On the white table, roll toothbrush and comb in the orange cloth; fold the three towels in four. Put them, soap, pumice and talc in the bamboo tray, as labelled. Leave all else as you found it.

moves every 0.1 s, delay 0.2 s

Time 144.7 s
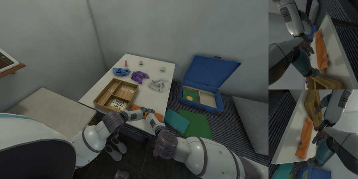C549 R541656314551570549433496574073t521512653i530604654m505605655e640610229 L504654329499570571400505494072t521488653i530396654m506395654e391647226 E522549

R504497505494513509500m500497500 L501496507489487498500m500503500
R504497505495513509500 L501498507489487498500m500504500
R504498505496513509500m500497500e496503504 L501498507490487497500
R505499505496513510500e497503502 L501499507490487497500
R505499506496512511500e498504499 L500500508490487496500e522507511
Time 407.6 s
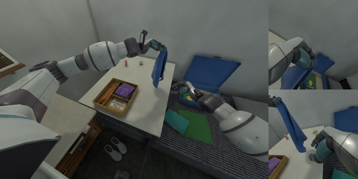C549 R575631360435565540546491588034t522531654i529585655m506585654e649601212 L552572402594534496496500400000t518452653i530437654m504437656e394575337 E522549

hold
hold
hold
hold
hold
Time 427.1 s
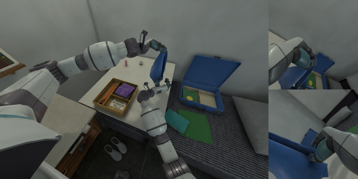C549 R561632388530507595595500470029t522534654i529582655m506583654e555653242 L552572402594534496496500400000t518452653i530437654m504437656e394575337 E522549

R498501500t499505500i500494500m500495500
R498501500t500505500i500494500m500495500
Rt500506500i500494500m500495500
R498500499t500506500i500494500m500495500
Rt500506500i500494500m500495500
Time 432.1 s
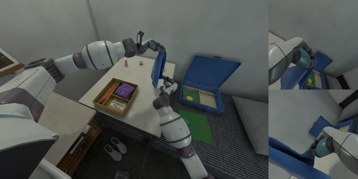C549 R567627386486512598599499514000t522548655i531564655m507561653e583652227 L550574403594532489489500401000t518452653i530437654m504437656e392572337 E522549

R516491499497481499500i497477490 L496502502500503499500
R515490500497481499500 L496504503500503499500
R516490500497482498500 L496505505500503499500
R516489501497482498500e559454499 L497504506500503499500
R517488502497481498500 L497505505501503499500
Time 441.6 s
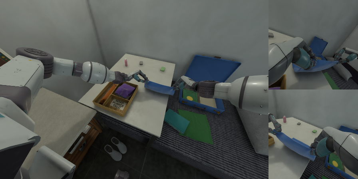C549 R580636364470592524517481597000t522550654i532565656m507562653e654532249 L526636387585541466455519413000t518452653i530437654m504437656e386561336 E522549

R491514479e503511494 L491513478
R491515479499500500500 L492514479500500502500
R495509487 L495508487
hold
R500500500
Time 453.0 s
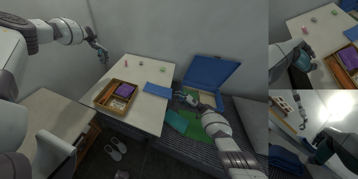C549 R600677375436548560453414520054t521521653i530595654m506595654e612628248 L429619437508585448451458424022t521463653i530421655m506420654e390532340 E522549

R491497506t500505500i500496500m500495500
R488496508e491504504
R489497507i500499500m500499500e490505504
R489498506t501511498i500494499m500498499e493504503
R489499506t500499500i500501500m500500501e496504501 L500501500
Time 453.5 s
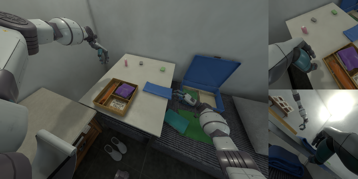C549 R597676377436548560453414520045t521525653i530591654m506591654e611629249 L429619437508585448451458424022t521463653i530421655m506420654e390532340 E522549

R490499505t501505499i500496500m500497500
R490499505t500495501i500501501m500500501
R489499505t500497501
R489499505
R489500505i500501500
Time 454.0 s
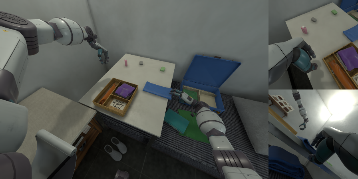C549 R591675381436548560453414520042t522528653i530589655m506590655e607630250 L429619437508585448451458424022t521463653i530421655m506420654e390532340 E522549

R490499505
R493500503
R498500501
hold
hold
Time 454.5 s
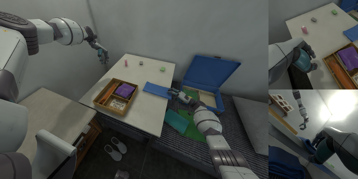C549 R587675382436548560453414520044t521526653i530590655m506590655e605631250 L429619437508585448451458424022t521463653i530421655m506420654e390532340 E522549

Rt500502500i500498500m500497500
R501499500t500506500i500495500m500494500
R502498500
R502498499t500505500i500495500m500494500
R501499499t500504500i500495500m500494500
R501499499t500504500i500495500m500494500
R501499500t500504500i500495500m500494500
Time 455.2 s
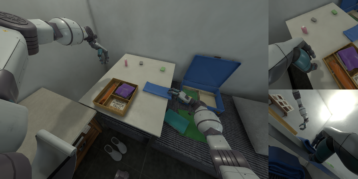C549 R587674382436548560453414520031t522532653i530584655m506583655e606631250 L429619437508585448451458424022t521463653i530421655m506420654e390532340 E522549

R501499500t500505500i500495500m500494500
R501499500t500505500i500495500m500494500
R502499499t500505500i500495500m500494500
R502499499t500505500i500494500m500494500
R501499499t500505500i500494500m500494500
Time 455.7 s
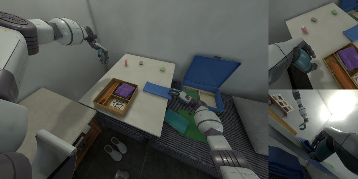C549 R588674382436548560453414520016t522539653i530577655m506574655e606631250 L429619437508585448451458424022t521463653i530421655m506420654e390532340 E522549

R501498500t500505499i500494499m500493499
R502499500t500505500i500493499m500493499
R502499500t500505500i500493500m500493499
Rt500505500i500494500m500493499
R501500500t500502499i500492499m500497499
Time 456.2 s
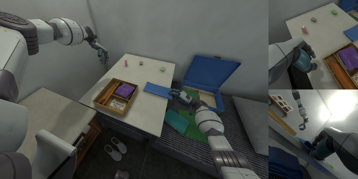C549 R589673382436548560453414520005t522543654i530571655m506566656e607631250 L429619437508585448451458424022t521463653i530421655m506420654e390532340 E522549

Rt500511497i500492497m501495497
Rt502522493i499485494m501491495
R500501500t503533488i499479491m501488494
Rt504534486i499477490m501487493
R500502500500500500500
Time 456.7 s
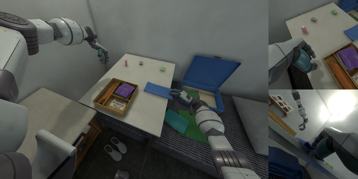C549 R589672382436548560454414520002t521544654i530568656m506565656e607631250 L429619437508585448451458424022t521463653i530421655m506420654e390532340 E522549

hold
R499504499t500531487i489481492
Ri489482492
Ri492480491
Ri500477490m501490495
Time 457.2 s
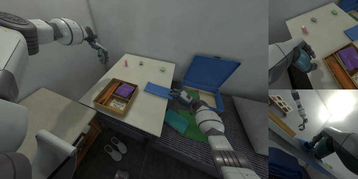C549 R589672382436548560454413520000t524547654i536566655m506562654e607631250 L429619437508585448451458424022t521463653i530421655m506420654e390532340 E522549

hold
hold
R501491500499500498500
R502481500498500496500e515497487
R502475500498500494500e519495484
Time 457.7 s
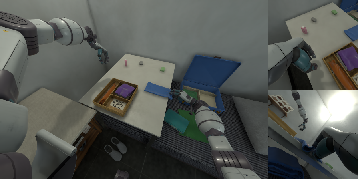C549 R589672382436548560454414520000t522548653i526568655m506562654e608631248 L429619437508585448451458424022t521463653i530421655m506420654e390532340 E522549

R499475499498500494500e518494485
R495473500497500493500e518493486
R492471503497500492500e519490489
R489468505496500491500
R486468505496500490500
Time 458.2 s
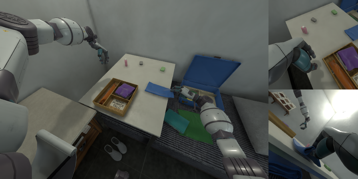C549 R589661382441557558445420523000t522548653i526568655m506561654e615629242 L429619437508585448451458424022t521463653i530421655m506420654e390532340 E522549

R485466505496500489500
R485467505496500489500
R484467506495500490500e522473507
R483468506495500490500e521471510
R481469506496499490500e517471513
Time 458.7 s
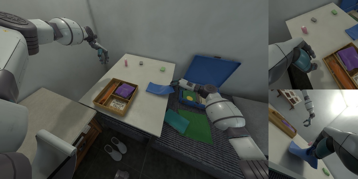C549 R581643384455573552430435529000t522547654i525568655m506561654e629617241 L429619437508585448451458424022t521463653i530421655m506420654e390532340 E522549

R479470506496499490500e514472515
R477469508496500491500e511471518
R476471508496500491500
R476471508496500491500
R475472507496500491500
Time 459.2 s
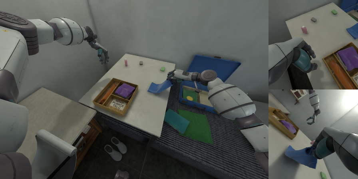C549 R571627388469583546419452534000t522547654i525568655m506561654e636601250 L429619437508585448451458424022t521463653i530421655m506420654e390532340 E522549

R475471508496500491500
R474471508496500491500
R474471507496500491500
R473472506497500491500e495471527
R473473505497500492500e493472526
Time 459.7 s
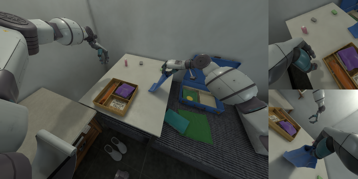C549 R559614391483590540413467537000t523547654i525568655m506561654e636590260 L429619437508585448451458424022t521463653i530421655m506420654e390532340 E522549

R472475503497499493500e491475525
R472475501497499494500
R470477500497500494500
R470477499498500494500
R469478498498500495500
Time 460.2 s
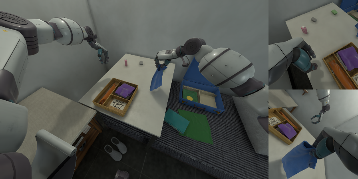C549 R544599393496594535409482538000t523547654i525568655m506561654e630574276 L429619437508585448451458424022t521463653i530421655m506420654e390531340 E522549

R468479498498500496500
R468481498498500496500
R468484498498500496500e483481519
R468487498499500496500e483482518
R467490498499500497500
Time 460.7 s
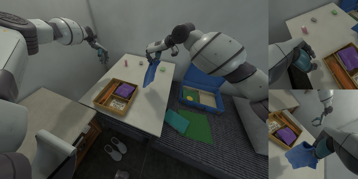C549 R529590392504595532408491538000t523547654i525568655m506561654e623567285 L429619437508585448451458424022t521463653i530421655m506420654e390532340 E522549

R466495498499500498500
R466495499
R465497499499500499500
R465500499
R465499499500499499500
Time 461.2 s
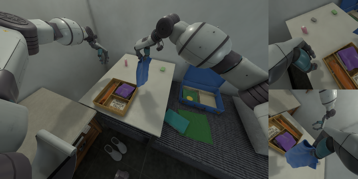C549 R510585391509595530408496539000t523547654i525568655m506561654e611560296 L429619437508585448451458424022t521463653i530421655m506420654e390532340 E522549

R466499499e479492514
R466498498500500499500e478491514
R467499498
R467501499500500499500
R470501500500500499500
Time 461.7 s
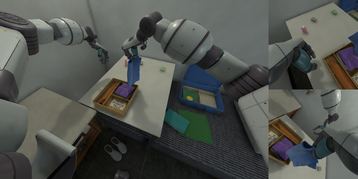C549 R492584390510595529408499538000t523547654i525568655m506561654e599558303 L429619437508585448451458424022t521463653i530421655m506420654e390532340 E522549

R472500501
R476501501
R478503501
R480504502500500499500
R481504502e484496506
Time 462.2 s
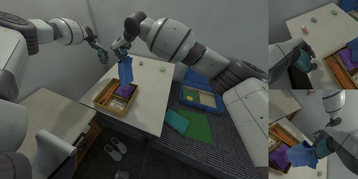C549 R478585390511595529408500538000t523547654i525568655m506561654e590557307 L429619437508585448451458424022t521463653i530421655m506420654e390532340 E522549

R482503502500500500500e486497505
R482503502e486499505
R483504503e486499505
R483503503e488492505
R490502502e493492503
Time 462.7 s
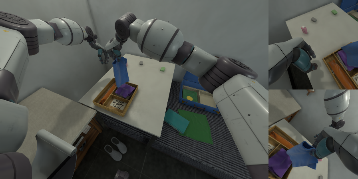C549 R467587391512595528408500538000t523547654i525568655m506561654e580556311 L429619437508585448451458424022t521463653i530421655m506420654e390532340 E522549

R496501500e498496501
hold
hold
hold
hold
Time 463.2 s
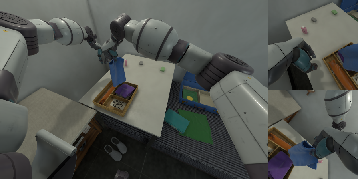C549 R464588392512595528408500538000t523547654i525568655m506561654e578554311 L429619437508585448451458424022t521463653i530421655m506420654e390532340 E522549

R500500500
hold
hold
hold
hold
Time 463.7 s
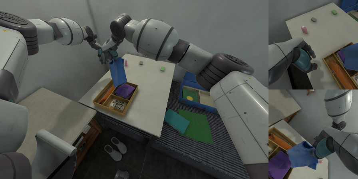C549 R464588392512595528408500538000t523547654i525568655m506561654e578554311 L429619437508585448451458424022t521463653i530421655m506420654e390532340 E522549

hold
hold
hold
hold
hold
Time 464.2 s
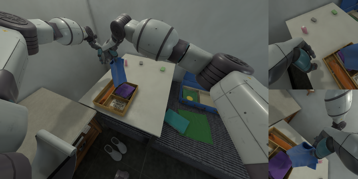C549 R464588392512595528408500538000t523547654i525568655m506561654e578554311 L429619437508585448451458424022t521463653i530421655m506420654e390532340 E522549

hold
hold
hold
hold
hold
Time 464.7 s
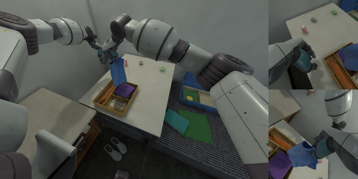C549 R464588392512595528408500538000t523547654i525568655m506561654e578554311 L429619437508585448451458424022t521463653i530421655m506420654e390532340 E522549

hold
hold
hold
hold
hold
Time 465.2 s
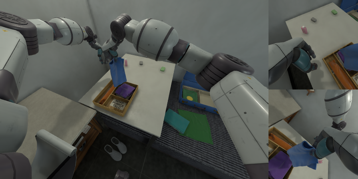C549 R464588392512595528408500538000t523547654i525568655m506561654e578554311 L429619437508585448451458424022t521463653i530421655m506420654e390532340 E522549

hold
hold
R498501500498493500500e499494501
R495502501497486501500e498488502
R495502501496483501500e495486502
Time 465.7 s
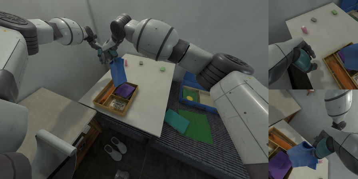C549 R464588392512595528407500537000t523547654i525568655m506561654e578553312 L429619437508585448451458424022t521463653i530421655m506420654e390532340 E522549

R495503501495483501500e492488502
R495503501495483501500e490490503
R495504501496485501500e489493504
R497504501497488501500e491496503
R498504501498490502500e493499501
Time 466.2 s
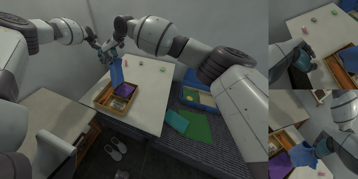C549 R461590392503597524401501511000t523547654i525568655m506560654e575548313 L429619437508585448451458424022t521463653i530421655m506420654e390532340 E522549

R501506500498494502500e498501500
R503508499499497502500e503500499
R505509499e507500498
R506506499500500502500e509498498
R506506497500501502500e511501497
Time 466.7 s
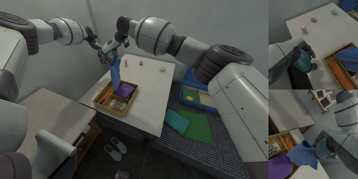C549 R460593392497598520400497495000t524547654i525568655m506560654e574547313 L429620437508585448451458424022t521463653i530421655m506420654e390532340 E522549

R507505497500502503500e513504497
R509505497500502502500
R509505497499502502500
R508504497500502502500
R508505497500503502500
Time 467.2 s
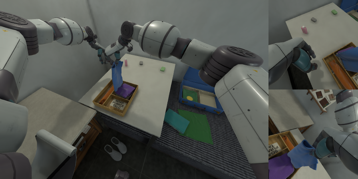C549 R464596391494598521400494498000t524547654i525568655m506560654e579548312 L429619437508585448451458424022t521463653i530421655m506420654e390532340 E522549

R505504497
R502501499
hold
hold
hold
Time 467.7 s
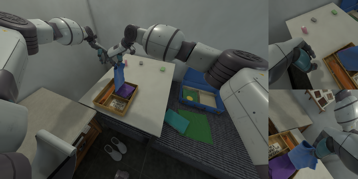C549 R466597389492597521400492501000t524547654i525568655m506560654e584549310 L429619437508585448451458424022t521463653i530421655m506420654e390531340 E522549

hold
hold
hold
hold
hold
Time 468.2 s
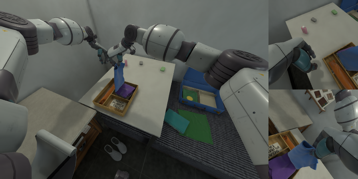C549 R466598389492598521400492501000t524547654i525568655m506560654e584550310 L429619437508585448451458424022t521463653i530421655m506420654e390531340 E522549

hold
hold
hold
hold
hold
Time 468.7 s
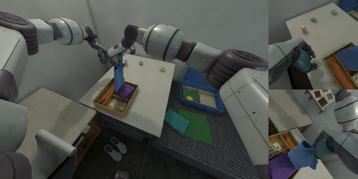C549 R466598389492598521400492501000t524547654i525568655m506560654e584549310 L429619437508585448451458424022t521463653i530421655m506420654e390531340 E522549

hold
hold
hold
hold
hold
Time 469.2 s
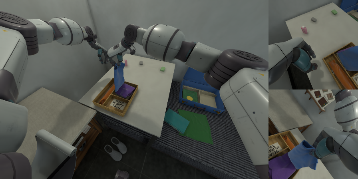C549 R466598389492598521400492501000t524547654i525568655m506560654e584549310 L429619437508585448451458424022t521463653i530421655m506420654e390531340 E522549

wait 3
R505504498500502501500
R510508496500505501500
R512511496500506501500
R511510495500506501500
R512512495500506501500e516499493
R512512495500506501500
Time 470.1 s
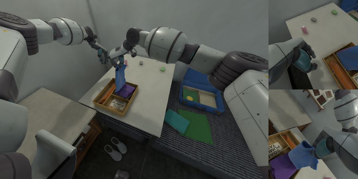C549 R470600388492597521401491507000t524547654i525568655m506560654e588551308 L429619437508585448451458424022t521463653i530421655m506420654e390532340 E522549

R512512496500506501500
R512515495500505500500
R513514495500505500500
R513514495500505500500
R514516495500505500500
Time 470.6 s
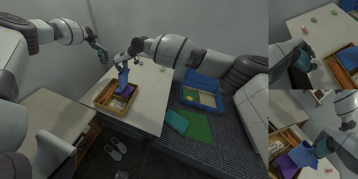C549 R477608386494597522402490518000t523547654i525568655m506561654e598552304 L429620437508585448451458424022t521463653i530421655m506420654e390532340 E522549

R513515495500505500500
R513516495500505499500e511500494
R513516495500504499500e510499495
R512515495499504499500
R513516495499504499500
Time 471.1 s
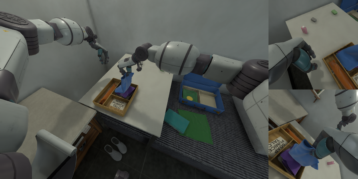C549 R483616383496597523404490526000t523547654i525568655m506561654e603553301 L429619437508585448451458424022t521463653i530421655m506420654e390532340 E522549

R513515496500503498500
R513515495499503498500
R513515495499503498500
R512514496499502498500
R507509498
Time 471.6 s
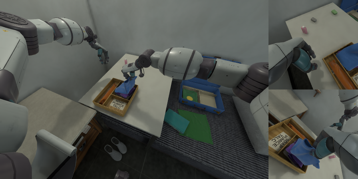C549 R491624380501598521406493533000t523547654i525568655m506561654e608555298 L429619437508585448451458424022t521463653i530421655m506420654e390532340 E522549

R502503499500501499500
hold
hold
hold
hold
